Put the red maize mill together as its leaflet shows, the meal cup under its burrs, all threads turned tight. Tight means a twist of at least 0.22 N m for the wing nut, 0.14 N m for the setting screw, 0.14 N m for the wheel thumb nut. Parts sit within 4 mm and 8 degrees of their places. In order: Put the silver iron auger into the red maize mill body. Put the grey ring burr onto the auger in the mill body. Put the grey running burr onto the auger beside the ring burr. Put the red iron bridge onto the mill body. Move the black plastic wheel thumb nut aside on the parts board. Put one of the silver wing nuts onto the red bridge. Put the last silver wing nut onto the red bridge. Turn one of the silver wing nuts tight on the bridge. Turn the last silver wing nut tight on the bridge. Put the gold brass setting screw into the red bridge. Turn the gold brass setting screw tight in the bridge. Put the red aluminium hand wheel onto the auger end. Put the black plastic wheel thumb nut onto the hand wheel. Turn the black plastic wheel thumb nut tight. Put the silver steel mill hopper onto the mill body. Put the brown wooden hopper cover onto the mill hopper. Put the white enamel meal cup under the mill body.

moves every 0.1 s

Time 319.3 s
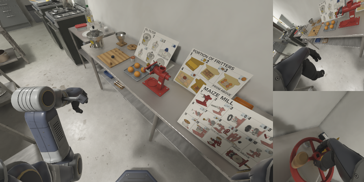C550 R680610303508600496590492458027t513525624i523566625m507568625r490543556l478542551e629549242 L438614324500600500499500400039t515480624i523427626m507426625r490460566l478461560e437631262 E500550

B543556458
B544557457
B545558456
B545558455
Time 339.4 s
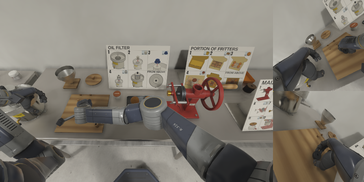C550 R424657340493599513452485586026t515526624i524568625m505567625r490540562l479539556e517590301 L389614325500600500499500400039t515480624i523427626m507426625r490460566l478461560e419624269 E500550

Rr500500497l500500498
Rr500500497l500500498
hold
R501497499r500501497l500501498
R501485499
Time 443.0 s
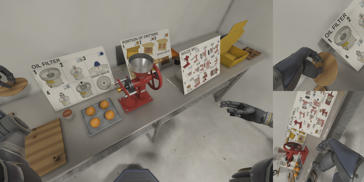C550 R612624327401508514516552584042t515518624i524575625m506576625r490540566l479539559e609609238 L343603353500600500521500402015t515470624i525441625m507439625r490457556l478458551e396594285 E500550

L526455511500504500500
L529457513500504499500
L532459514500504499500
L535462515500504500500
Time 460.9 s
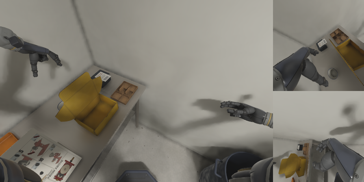C550 R612625327401508514516552584042t515518624i524575625m506576625r490540566l479539559e608609236 L394591361492599486455484412096t515512623i524394624m506394625r490460566l478461559e378555271 E500550

B507496498
hold
hold
hold
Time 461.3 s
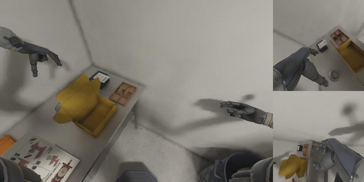C550 R612624327401508514516552584042t515518624i524575625m506576625r490540566l479539559e609609237 L394591362493599487455485412096t515512623i524394624m506394625r490460566l478461559e379555272 E500550

hold
hold
L491508499
L480518496499501500500
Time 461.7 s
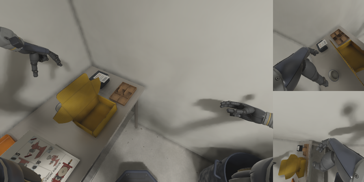C550 R612625327401508514516552584042t515518624i524575625m506576625r490540566l479539559e608609237 L393592362492599487455485412096t515512623i524394624m506394625r490460566l478461559e378556272 E500550

L471526494499502500500
L466531494
L468536495499501501500e500515499
L475540497499502501500e502517501
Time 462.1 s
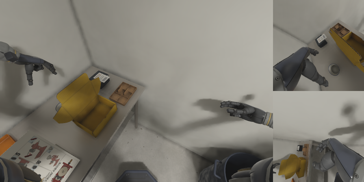C550 R612624327401508514516552584042t515518624i524575625m506576625r490540566l479539559e609609238 L380605360492599485453483414096t515512623i524394624m506394625r490460566l478461559e378563272 E500550

L485544498e502520502
L493547498e503524499
L497548498e504525499
L499547499e505523501
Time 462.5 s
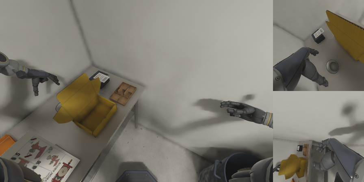C550 R612625327401508514516552584042t515518624i524575625m506576625r490540566l479539559e609609237 L375624360492598485451482414096t515512623i524394624m506394625r490460566l478461559e379573271 E500550

L500548499e507523502
L501548499e508523504
L501545499e509521505
L500541499e510519506
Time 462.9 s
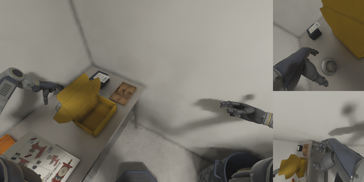C550 R612625327401508514516552584042t515518624i524575625m506576625r490540566l479539559e609609238 L375647360491598485451482414096t515512623i524394624m506394625r490460566l478461559e383583273 E500550

L500532499e508514507
L500522499
L500511498
hold
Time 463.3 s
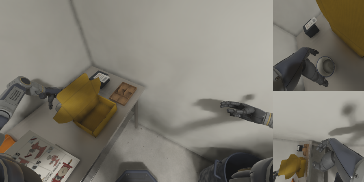C550 R612625327401508514516552584042t515518624i524575625m506576625r490540566l479539559e609609237 L375658360491598485452482414096t515512623i524394624m506394625r490460566l478461559e385588274 E500550

hold
L500499499
L500501499
L500513500
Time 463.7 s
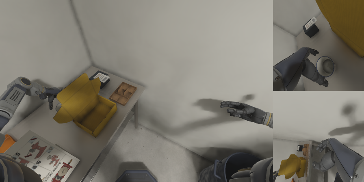C550 R612625327401508514516552584042t515518624i524575625m506576625r490540566l479539559e609609238 L375658360491598485452483414096t515512623i524394624m506394625r490460566l478461559e385588274 E500550

L500525499
L500528499
L500524499
L500513499
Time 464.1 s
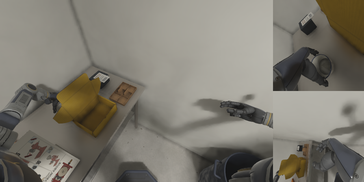C550 R612625327401508514516552584042t515518624i524575625m506576625r490540566l479539559e609609237 L375670360492598485452482414096t515512623i524394624m506394625r490460566l478461559e390593278 E500550

hold
hold
L500499498t500492501i500504501m500504500
Lt500484501i500512501m500512500
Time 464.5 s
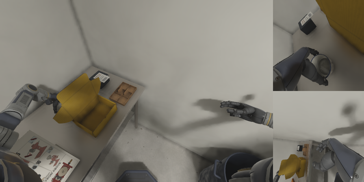C550 R612625327401508514516552584042t515518624i524575625m506576625r490540566l479539559e609609238 L375671360491598485452483414095t515507624i524398625m506396625r490460566l478461559e390593278 E500550

Lt500485501i500513501
Lt500501500i500511500m500511500
Lt500492501i500502501m500502500
Lt501473501i499508502m500507500r500500498l501499498
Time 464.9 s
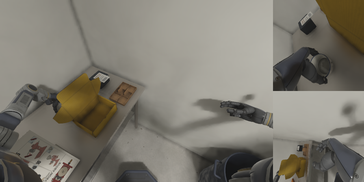C550 R612625327401508514516552584042t515518624i524575625m506576625r490540566l479539559e609609237 L375671360491598485452482414084t515503624i524404626m506404625r490460566l478461559e390593278 E500550

Lt502456497i499513502m500512500r500500497
Lt503456495i498520501m500518499r500500497l501499497
Lt503459495i498522501m500520498r500500497
Lr500500497l500500498
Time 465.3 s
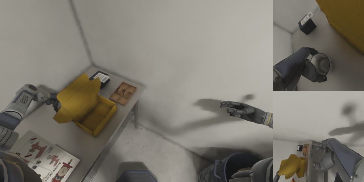C550 R612625327401508514516552584042t515518624i524575625m506576625r490540566l479539559e609609238 L375671360491598485452483414081t515499625i524403626m506403625r490460562l479460556e390593278 E500550

Lr500500497l500500498
Lr500500497l500500498
hold
Lr500499497l500499498
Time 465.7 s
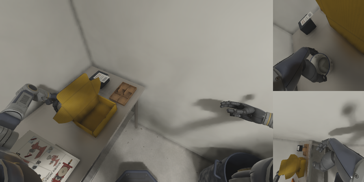C550 R612625327401508514516552584042t515518624i524575625m506576625r490540566l479539559e609609237 L375671360491598485452482414081t515499625i524403626m506403625r490460559l479460554e390593278 E500550

hold
Le505507502
Lm500520499r500499499l500499499e508512502
Le508511502
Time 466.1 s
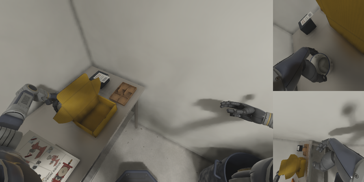C550 R612625327401508514516552584042t515518624i524575625m506576625r490540566l479539559e609609237 L375671360491598485452483414081t515499625i524403626m506403625r490459557l478459552e392596278 E500550

Le507510502
L501499500r499499499l500500499e508509503
R498498498499499497500 L501491500e503505500
R495495496497497493500 L500477499e496499495
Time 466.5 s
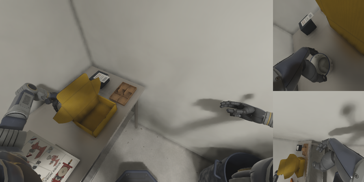C550 R612625327401510513517553583042t515518624i524575625m506576625r490540566l479539559e609609237 L375669360491598485451482414081t515499625i524403626m506403625r490458556l478458551e394599278 E500550

R493493495495495489500 L499466498
R492492495494493485500 L500462499
R492493496494492484500 L500461499
R491493497493492484500 L500461499
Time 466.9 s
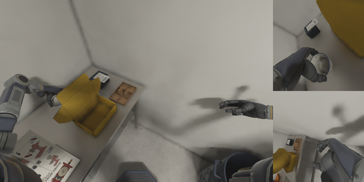C550 R608622325406533501520556580042t515518624i524575625m506576625r490540566l479539559e613604236 L375652360491598485452483414081t515499625i524403626m506403625r490458556l478458551e390597275 E500550

R491493497493493484500 L500462500
R492493496493493484500 L500462499e491484500
R491493496494492484500 L500462499e491483500
R491493496494492484500e512479505 L500462499
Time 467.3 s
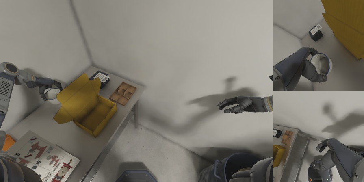C550 R605620323417555486526559577042t515518624i524575625m506576625r490540566l479539559e618597237 L375636360491598485452483414081t515499625i524403626m506403625r490458556l478458551e386591274 E500550

R491493496493493484500 L500462499
R491493497493493484500 L500461499
R491493497493492484500 L500462499
R491493496493492484500 L500461499
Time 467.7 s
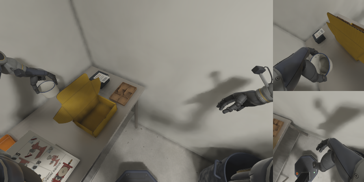C550 R602618322436571470532560573042t515518624i524575625m506576625r490540566l479539559e622588241 L375619360491598485452483414081t515499625i524403626m506403625r490458556l478458551e384584275 E500550

R491494496494493484500 L504460501500496500500
R490494496494493485500 L508459505500489500500e496479506
R491494496493493485500e506478518 L513459510500484500500
R491494496493493485500e505476519 L517459514500482500500
